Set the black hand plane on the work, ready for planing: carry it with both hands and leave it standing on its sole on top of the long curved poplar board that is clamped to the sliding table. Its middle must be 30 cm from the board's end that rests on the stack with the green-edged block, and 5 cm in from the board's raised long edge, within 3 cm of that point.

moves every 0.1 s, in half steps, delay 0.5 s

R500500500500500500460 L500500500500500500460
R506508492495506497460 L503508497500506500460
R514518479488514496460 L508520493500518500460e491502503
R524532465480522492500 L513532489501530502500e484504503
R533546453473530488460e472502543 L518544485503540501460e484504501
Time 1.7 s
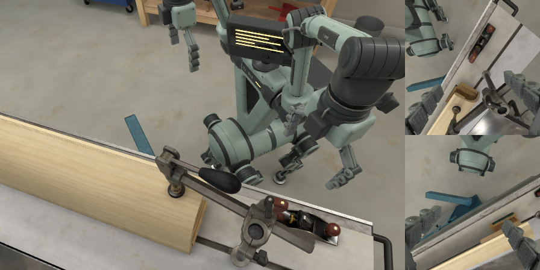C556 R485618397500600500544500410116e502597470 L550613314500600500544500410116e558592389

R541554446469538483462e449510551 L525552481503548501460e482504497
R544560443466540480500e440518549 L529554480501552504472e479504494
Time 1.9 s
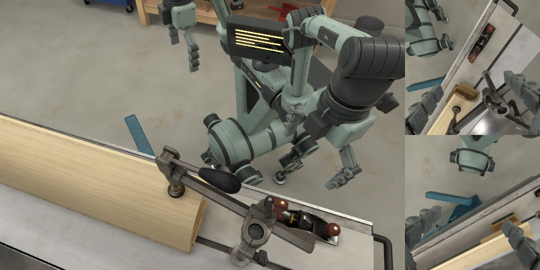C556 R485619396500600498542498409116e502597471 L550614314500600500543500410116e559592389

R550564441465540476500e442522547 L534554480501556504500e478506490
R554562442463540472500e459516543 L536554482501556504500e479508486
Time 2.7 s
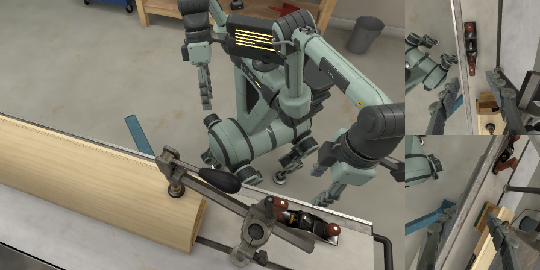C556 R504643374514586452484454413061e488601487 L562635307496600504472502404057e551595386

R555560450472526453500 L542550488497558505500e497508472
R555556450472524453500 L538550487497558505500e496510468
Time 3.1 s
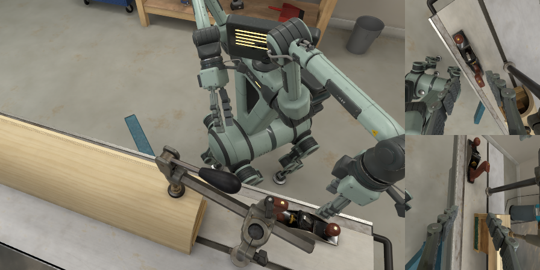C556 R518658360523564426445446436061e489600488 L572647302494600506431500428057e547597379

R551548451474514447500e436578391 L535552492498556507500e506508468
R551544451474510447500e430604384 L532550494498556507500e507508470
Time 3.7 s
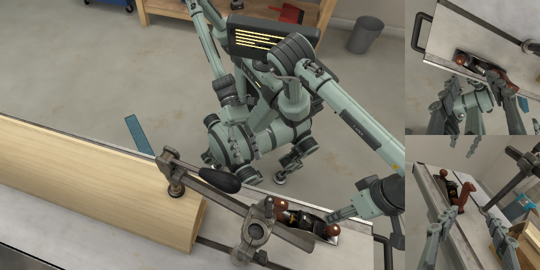C556 R534674345528526408412470464061e482610463 L584663299491599508402493480057e548599369

R513508487493500485500 L506516500498516501500
R504502494 L502504499500506500500
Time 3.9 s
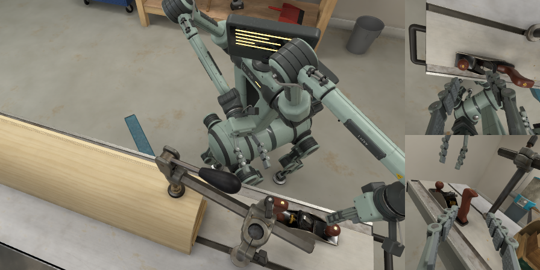C556 R539679340529512405406484469061e475623451 L588668299490599509400490500057e549600366

hold
hold
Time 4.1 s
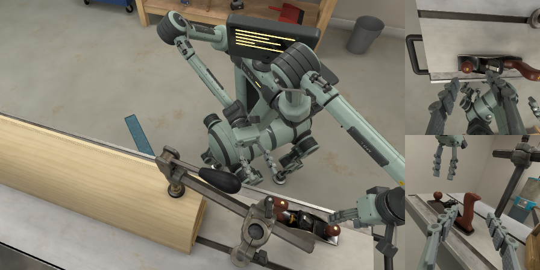C556 R543682335529500404404497471061e471635442 L590673299489599510402488517057e550601363

R501500497 L500502500
R508500485 L504514499
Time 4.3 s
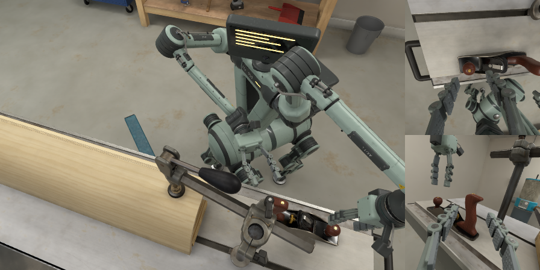C556 R544682334529497404404500471061e470640439 L591675299489599510403488521057e550601362

R514502472 L505526496
R516504459500498500500 L503538497
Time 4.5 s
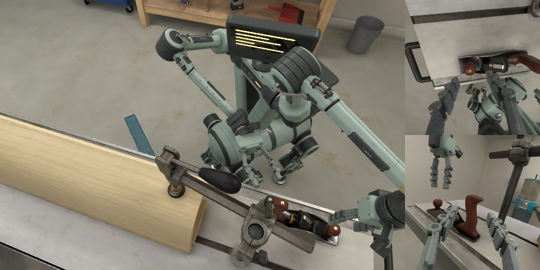C556 R544682334529496404404500471061e470641439 L591675299489599510403487521057e550601362

R517502450 L500544500
R518500448 L497546503
R519500449e532506468 L496546506
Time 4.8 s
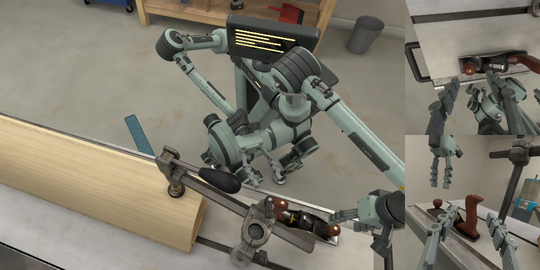C556 R545682334529496404404500471061e471641438 L591675299490599510403488521057e550601362

R515498455e527506474 L495542504
R511498463e512520479 L497534503
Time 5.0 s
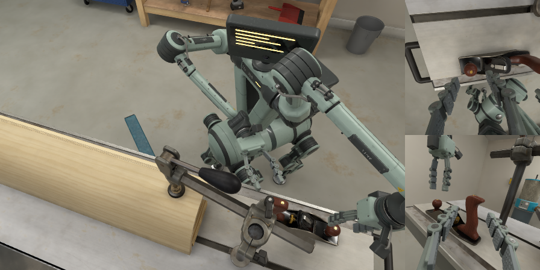C556 R546683330529496404404500471061e473643435 L592679298489599510403488521057e550602360

R508498472e501528485 L497524503
R504498482e499524490 L496516501
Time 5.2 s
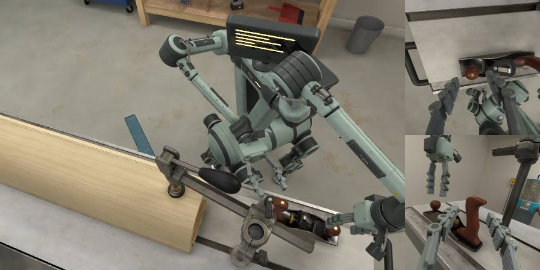C556 R548683324530496405405500470061e475645431 L591684298489599510403487521057e549603359

R501500491
L500502500
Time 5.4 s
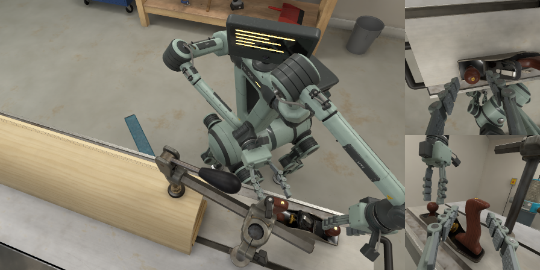C556 R551683317530496405405500470061e479645428 L591690299489599510403487521057e549604358

hold
R500500500500500500460 L500500500500500500460
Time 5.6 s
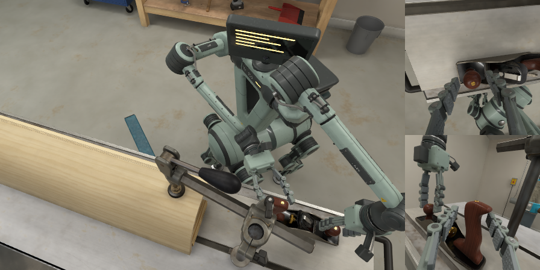C556 R552683314530496405405500470061e479648426 L591692299489599510403487521057e548604357

R500500500500500500460 L500500500500500500460
R500500500500500500460 L500500500500500500460
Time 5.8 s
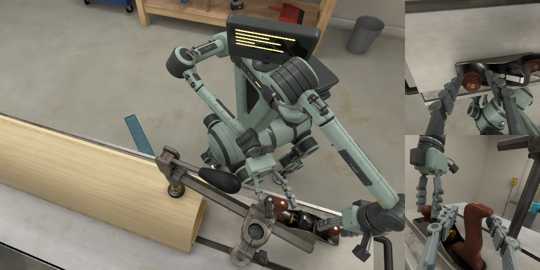C556 R552682313530496405405500470061e479650426 L590694299489599510403488521057e548604357

hold
R500500500500500500460 L500500500500500500460
R503498501500500500460 L500498500500500500461
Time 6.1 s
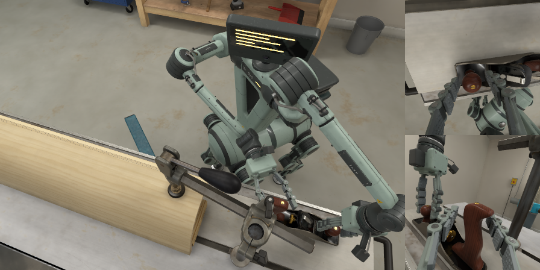C556 R552683313530496405405500470061e479650426 L590694299489599510403488521057e548604357

R503496501498500501490
R503496501498500501490
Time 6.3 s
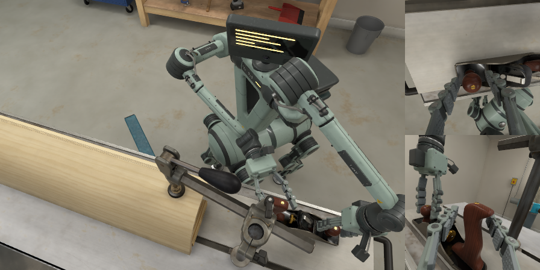C556 R552683313530496405405500470054e479650426 L590694299489599510403488521050e548604357

R503494501498500501490
R503486501 L499490503
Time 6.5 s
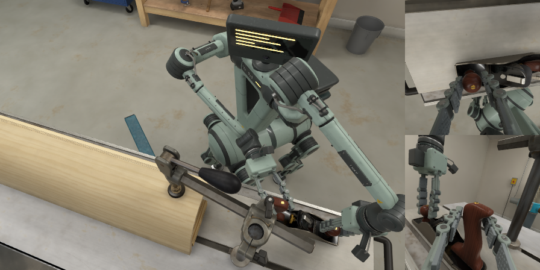C556 R552683312530497405404501470039e478650426 L591694299490599510403488521036e548604357

R503474503 L499478504
R502460506 L497462505
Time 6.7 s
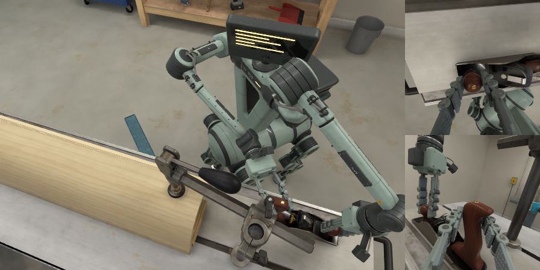C556 R552683313530496405404500470038e478650426 L591694299490599510403488521035e548604357

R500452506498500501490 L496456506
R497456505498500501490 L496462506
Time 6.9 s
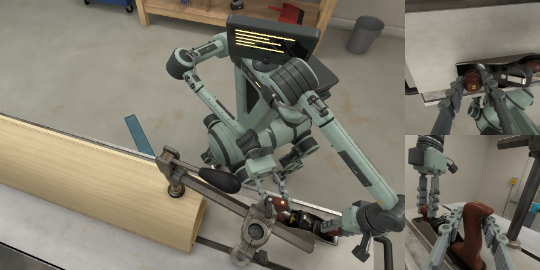C556 R552683313530496405404500470038e478650426 L591694299490599510403488521035e548604357

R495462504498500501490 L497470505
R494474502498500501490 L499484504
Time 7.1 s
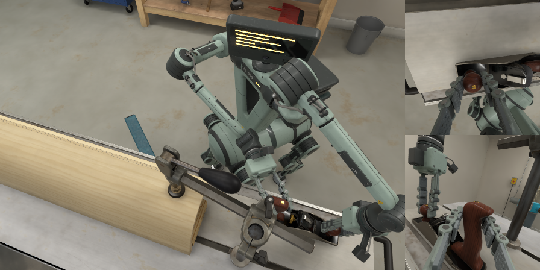C556 R552681313530497405405500470041e479649426 L591692300490599510403488521038e548604358

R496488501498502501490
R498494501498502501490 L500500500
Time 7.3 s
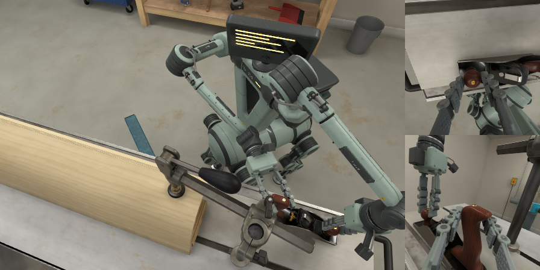C556 R552676313530497405405500470044e479646427 L590687300490599510403488521037e548603360

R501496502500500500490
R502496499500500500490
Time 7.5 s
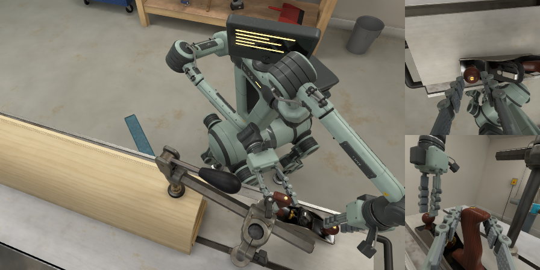C556 R552674314530497405405500470046e479643429 L590685300490599510403488521037e547603361

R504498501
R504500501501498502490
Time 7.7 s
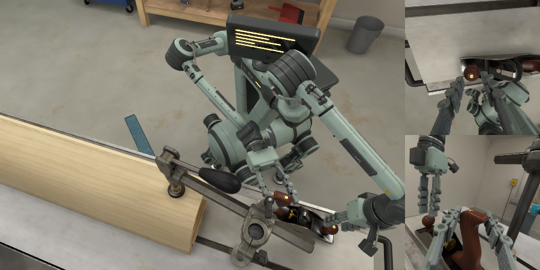C556 R551673314529496404404500471049e479643429 L590684301490599510403488521037e547602361

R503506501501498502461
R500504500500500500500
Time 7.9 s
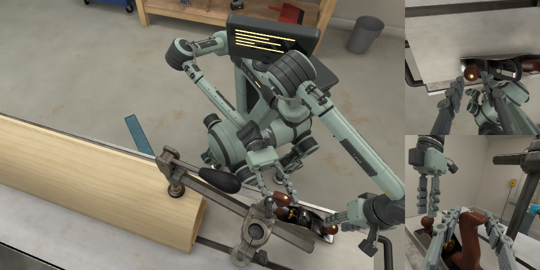C556 R551673314529496404404501471049e479643429 L590684301490599510403488521037e547602361

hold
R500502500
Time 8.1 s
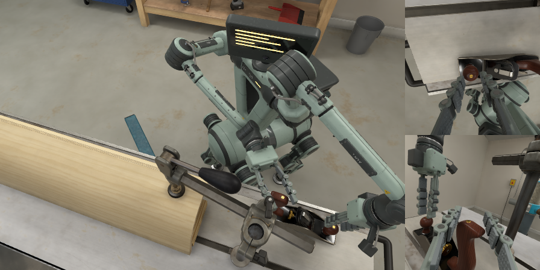C556 R551672314529496404404500471039e479642429 L590684301490599510403488521022e547602361

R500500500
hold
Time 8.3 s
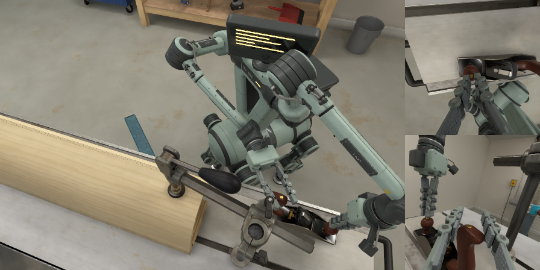C556 R551672314530496405405500470039e479643429 L590684301490599510403488521000e547602361

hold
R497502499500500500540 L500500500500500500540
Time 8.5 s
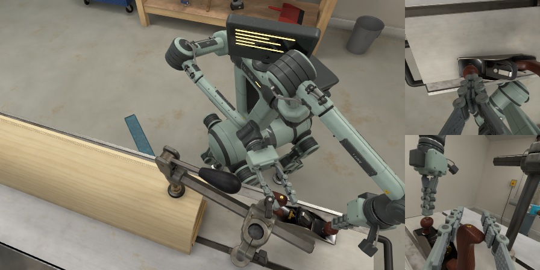C556 R552672314530496405404500470028e479643429 L590684301490599510403488521000e547602361

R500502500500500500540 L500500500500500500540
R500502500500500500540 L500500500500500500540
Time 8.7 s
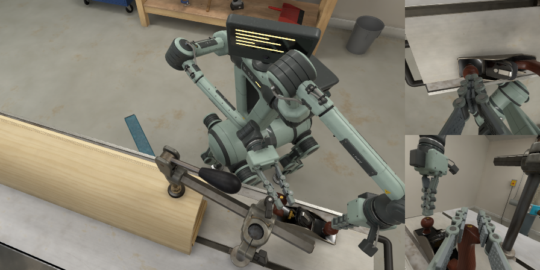C556 R552672314530496405405500470003e479643429 L590684301489599510403488521000e547602361

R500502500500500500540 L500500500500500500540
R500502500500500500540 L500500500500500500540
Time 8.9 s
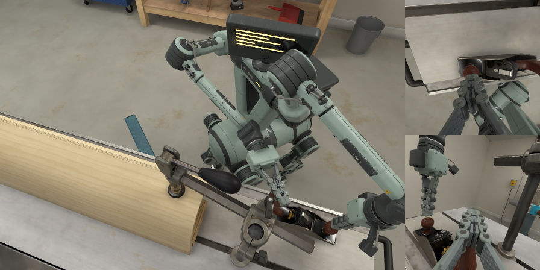C556 R552672314530496405404500470000e479643429 L590684301490599510403488521000e547602361

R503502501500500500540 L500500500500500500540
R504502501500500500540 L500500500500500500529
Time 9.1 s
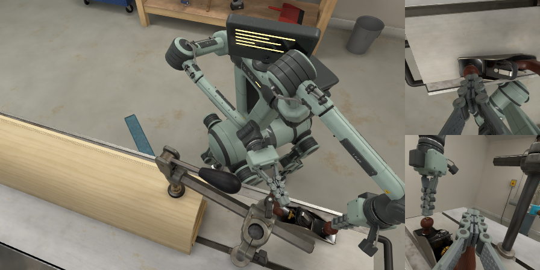C556 R552672314530496405404500470000e479643429 L590684301490599510403488521000e547602361

R502500499500500500526
hold
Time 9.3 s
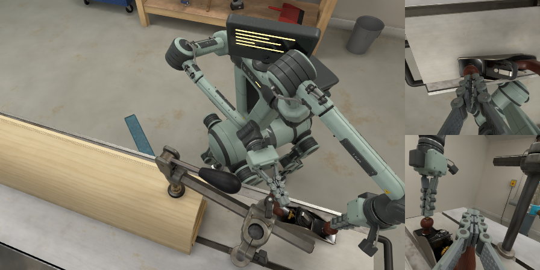C556 R551672314529496404404500471007e479643429 L590684301490599510403488521015e547602361

hold
hold
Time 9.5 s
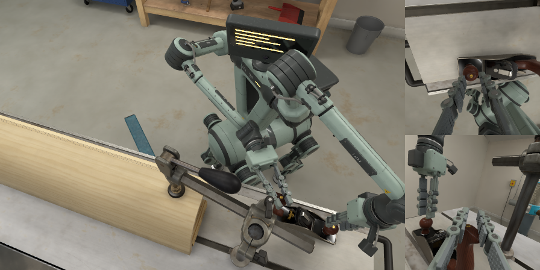C556 R552672314529496405404500471042e478643429 L590684301490599510403488521050e547602361

hold
R497512516500502500500 L499516498500506500500
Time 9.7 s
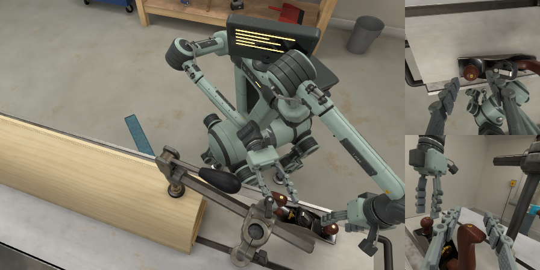C556 R552672314529496405404500471061e479643429 L590684301490599510403488521057e547602361

R495528529500504500500 L499530496500510500500
R497540522500508500500 L499536498500510500500
R503544508500510500500 L498536501500508500500
R509532495500508500500 L498528501
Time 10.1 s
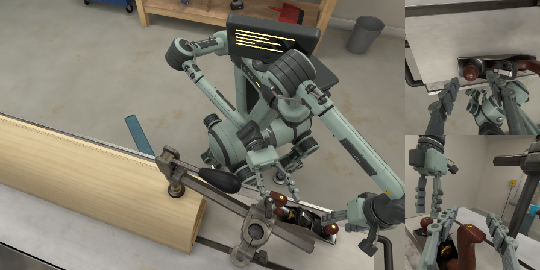C556 R551672314529496405404500471061e479643429 L590684301490599510403488521057e547602361

R507520489 L496518501
R503506491 L498508501
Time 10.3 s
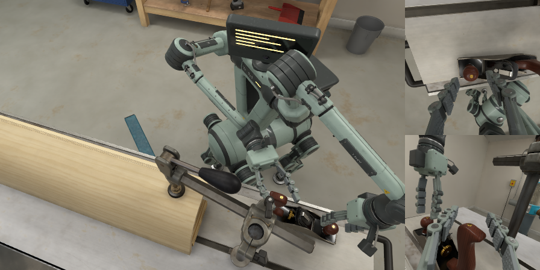C556 R551674316528496404404500472061e477643430 L590686301490599510404488524057e548603360

L500502500
hold
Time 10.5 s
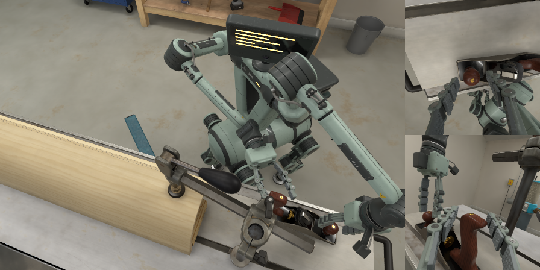C556 R551679318525496403403500475061e478645428 L590690300490599511405488528057e548603359

R500500500503500501460 L500500500500500500460
R500500500502500499460 L500500500500500500460
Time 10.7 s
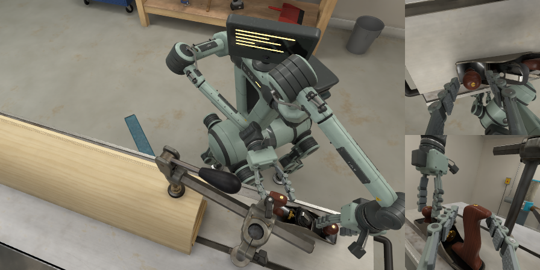C556 R552682317523496403403500477061e480647426 L589693300490599511405488529057e548604358

R500500500500500500460 L500500500500500500460
R500500500500502500460
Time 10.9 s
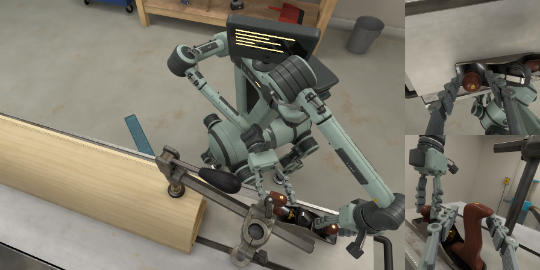C556 R552682316523496403403500477061e480647426 L589694301490599511405488529057e547604358

R500500500500500500460
R504498501498498501460 L500500500500500500460
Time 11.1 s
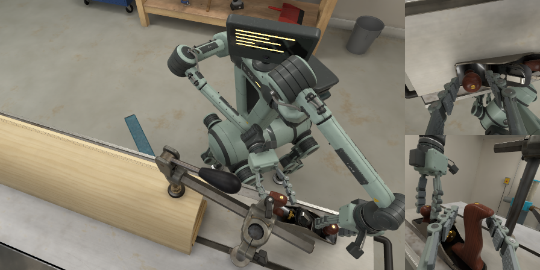C556 R552682316523496403403500477061e480647426 L589694300490599511405488528057e547604358

R503496501 L501500502500500500460
hold
